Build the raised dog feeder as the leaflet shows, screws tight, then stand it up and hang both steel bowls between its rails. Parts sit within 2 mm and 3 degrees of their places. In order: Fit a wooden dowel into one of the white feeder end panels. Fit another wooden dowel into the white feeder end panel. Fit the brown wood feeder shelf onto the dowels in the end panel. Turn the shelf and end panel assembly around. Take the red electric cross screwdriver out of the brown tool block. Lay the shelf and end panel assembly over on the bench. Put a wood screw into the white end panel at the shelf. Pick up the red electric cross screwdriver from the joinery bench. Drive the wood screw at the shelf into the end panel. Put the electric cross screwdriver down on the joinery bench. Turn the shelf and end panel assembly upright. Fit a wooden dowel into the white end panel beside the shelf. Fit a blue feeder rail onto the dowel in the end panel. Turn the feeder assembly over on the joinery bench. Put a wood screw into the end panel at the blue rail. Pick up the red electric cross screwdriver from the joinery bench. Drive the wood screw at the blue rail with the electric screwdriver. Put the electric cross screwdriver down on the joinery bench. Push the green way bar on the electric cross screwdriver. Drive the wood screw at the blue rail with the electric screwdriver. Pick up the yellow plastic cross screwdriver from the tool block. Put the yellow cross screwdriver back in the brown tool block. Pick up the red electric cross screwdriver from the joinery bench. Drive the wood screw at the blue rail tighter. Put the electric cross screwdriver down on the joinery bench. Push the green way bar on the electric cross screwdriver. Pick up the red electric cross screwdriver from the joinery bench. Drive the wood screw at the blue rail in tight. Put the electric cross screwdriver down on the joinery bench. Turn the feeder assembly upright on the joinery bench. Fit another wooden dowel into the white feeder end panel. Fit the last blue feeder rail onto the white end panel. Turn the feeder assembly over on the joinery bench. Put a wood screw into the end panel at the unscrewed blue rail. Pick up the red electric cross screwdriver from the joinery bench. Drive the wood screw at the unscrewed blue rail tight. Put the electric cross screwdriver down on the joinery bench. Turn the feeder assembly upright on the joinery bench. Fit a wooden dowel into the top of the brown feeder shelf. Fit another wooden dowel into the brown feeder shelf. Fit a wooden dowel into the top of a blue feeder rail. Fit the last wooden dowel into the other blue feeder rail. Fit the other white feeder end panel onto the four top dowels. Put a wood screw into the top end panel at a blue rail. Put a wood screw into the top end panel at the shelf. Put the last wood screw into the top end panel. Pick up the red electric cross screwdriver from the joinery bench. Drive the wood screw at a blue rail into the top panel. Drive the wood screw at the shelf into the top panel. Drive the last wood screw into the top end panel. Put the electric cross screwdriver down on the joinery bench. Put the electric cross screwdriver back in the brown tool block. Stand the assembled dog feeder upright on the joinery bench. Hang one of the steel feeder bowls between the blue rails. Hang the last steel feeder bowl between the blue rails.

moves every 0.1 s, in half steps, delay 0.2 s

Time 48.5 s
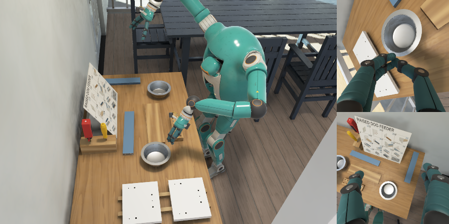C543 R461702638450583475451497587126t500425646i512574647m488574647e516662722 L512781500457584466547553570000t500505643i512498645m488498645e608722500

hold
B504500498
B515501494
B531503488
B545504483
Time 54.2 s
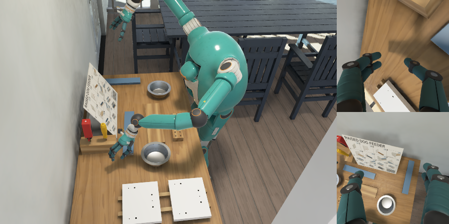C543 R430702634448583479460497591126t500425646i512574647m488574647e494662713 L443801487455583467566556550050t500534646i512467646m488467646e541734496

hold
L508496504502498499500
L521490512504496499500
L543478525509490498500
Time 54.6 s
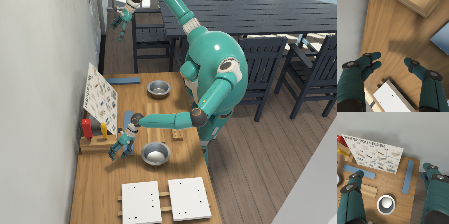C543 R430702634448583479460497591126t500425646i512574647m488574647e494662713 L443801487455583467567556550050t500534646i512467646m488467646e541734496

L568464539513484498500
L583454548518480497500
L591452553519478496500
L595456555518478497500
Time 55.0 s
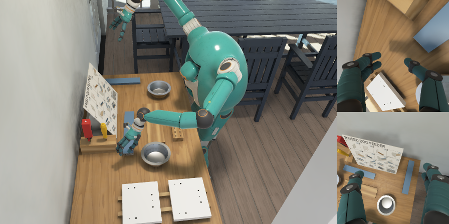C543 R430701634448583479460497591126t500425646i512574647m488574647e494662713 L454795494459586469562551559050t500534646i512467646m488467646e547731491

L597464555513480498500
L600482558505482496500
L601506560495486496500
L601522560486490498500
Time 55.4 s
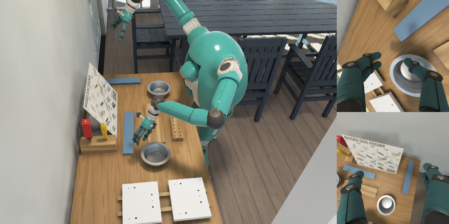C543 R430702634448583479460498591126t500425646i512574647m488574647e494662713 L475786506464589473552543573050t500534646i512467646m488467646e558725485

L600530558480492497500
L587528555483492497500
L572524544486494498500
L552518531489496498500
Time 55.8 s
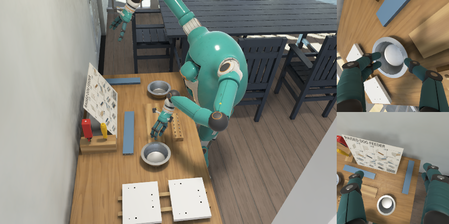C543 R430702634448583479460497591126t500425646i512574647m488574647e494662713 L496791518467586461548551572050t500534646i512467646m488467646e562728484

L531510519492496499500
L517506513
L506504505499500498500
L503502500
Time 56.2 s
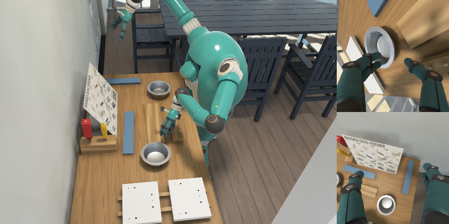C543 R430701634448583479460497591126t500425646i512574647m488574647e494662713 L506793524469583454545556570050t500534646i512467646m488467646e559734486

hold
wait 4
L498508494
L495520486
L491536474
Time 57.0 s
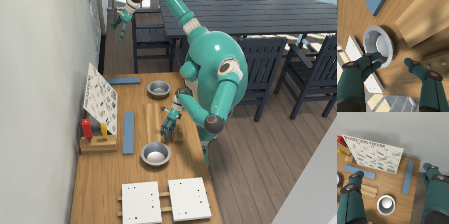C543 R430701634448583479460497591126t500425646i512574647m488574647e494662713 L507794524469583454546556569050t500534646i512467646m488467646e559735486

L487548465
L485550466
L485548469
L485540476
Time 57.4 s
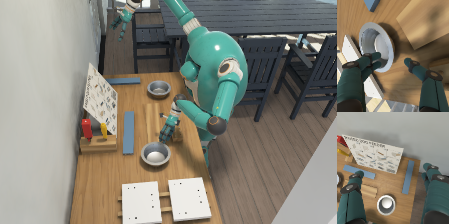C543 R430702634448583479460497591126t500425646i512574647m488574647e494662713 L505802518470583453546556569050t500534646i512467646m488467646e562736486

L490532483
L492520489
L495510494
hold
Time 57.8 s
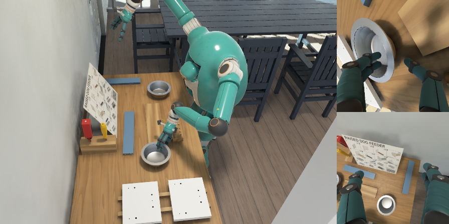C543 R430702634448583479460497591126t500425646i512574647m488574647e494662713 L502810514470583453546556569050t500534646i512467646m488467646e564739486

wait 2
Lt500495500i500505500m500505500
hold
Lt500495500i500505500m500505500
Lt500495500i500505500m500505500
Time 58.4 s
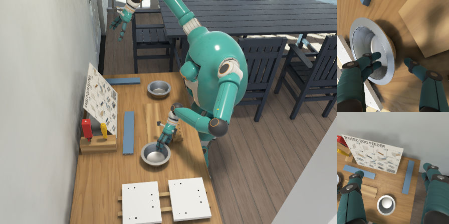C543 R430701634448583479460497591126t500425646i512574647m488574647e494662713 L502811513469583453546556569049t500533646i512467646m488467646e564739486

Lt500494500i500505500m500505500
Lt500495500i500505500m500505500
Lt500495500i500505500m500505500
Lt500495500i500505500m500505500
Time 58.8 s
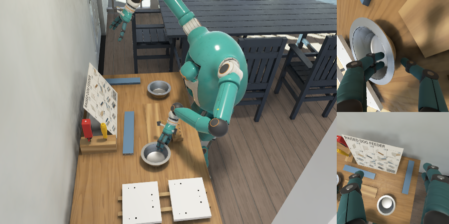C543 R430702634448583479460497591126t500425646i512574647m488574647e494662713 L502811513469583453546556569034t500525646i512474646m488474646e564739486

Lt500495500i500505500m500505500
Lt500495500i500505500m500505500
Lt500495500i500505500m500505500
Lt500495500i500505500m500505500
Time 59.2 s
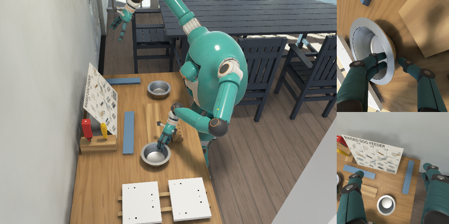C543 R430702634448583479460497591126t500425646i512574647m488574647e494662713 L502811513469583453546556569022t500519646i512480646m488480646e564739486

Lt500495500i500505500m500505500
Lt500495500i500505500m500505500
Lt500495500i500505500m500505500
Lt500495500i500501500m500501500
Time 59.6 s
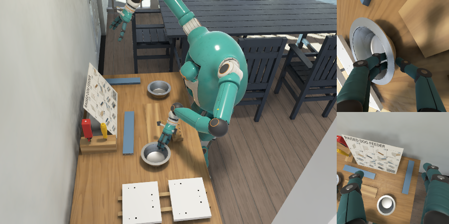C543 R430702634448583479460497591126t500425646i512574647m488574647e494662713 L502811513469583453546556569011t500513646i512486647m488486647e564739486

Lt500495500i500499500m500499500
Lt500496498i500503499m500504499
Lt500486492i500514495m500514495
Lt500474483i500524489m500524489
Lt500472480i500526487m500525487
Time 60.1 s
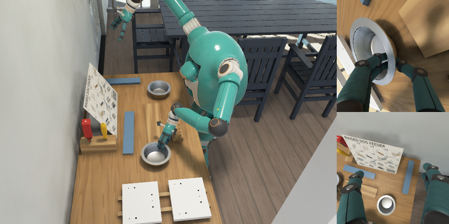C543 R430702634448583479460497591126t500425646i512574647m488574647e494662713 L502811513469583454546556569003t500507645i512487647m488487647e564739486

L500500500t500472480i500525487m500524487
Lt500472480i500525486m500525486
L499492498t500471480i500526486
L496478498t500471479i500526485m500526485
L481466487501500502500i500527485
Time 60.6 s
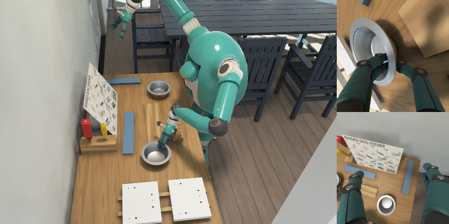C543 R430701634448583479460497591126t500425646i512574647m488574647e494662713 L502811513470583454546555569000t500505643i512491646m488491646e564739486

L457460472502502503500t500470478i500528484m500527484
L435464456504504505500
L415476441506504508500
L403488435506506508500
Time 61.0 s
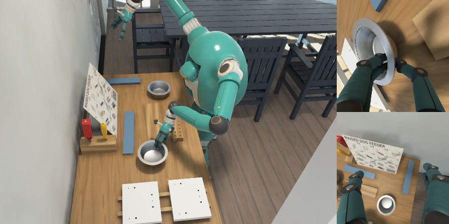C543 R430701634448583479460497591126t500425646i512574647m488574647e494662713 L495804509468583455546555570000t500504643i512491646m488491646e564735485

L397490437505508506500
L393494442502514503500
L388498448497520500500
L387502454492522496500
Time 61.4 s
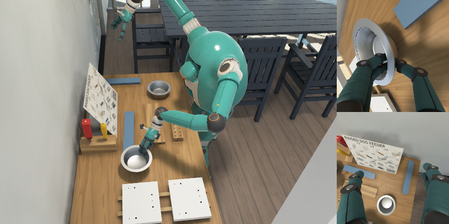C543 R430702634448583480460497591126t500425646i512574647m488574647e494662713 L474802495463584460547554570000t500504643i512491646m488491646e560731485

L389506460490524497500
L408514469490520497500
L437528479493514498500
L465536489496510498500
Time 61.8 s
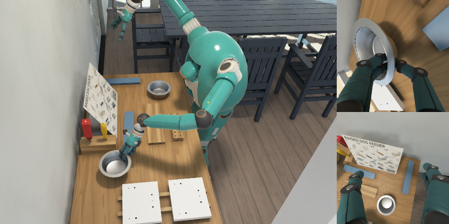C543 R430702634448583480460497591126t500425646i512574647m488574647e494662713 L450803485459583463559555559000t500504643i512491646m488491646e546732492

L486536495
L497528500
L501518502t500471479i500529483m500528484
L501508502
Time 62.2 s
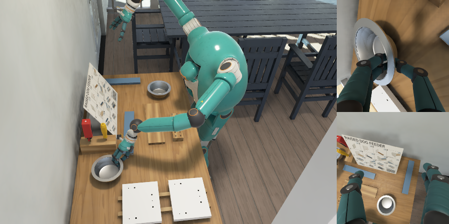C543 R430702634448583480460497591126t500425646i512574647m488574647e494662713 L444810483459584464563555554000t500504643i512491646m488491646e538736498

hold
L500502500
hold
hold
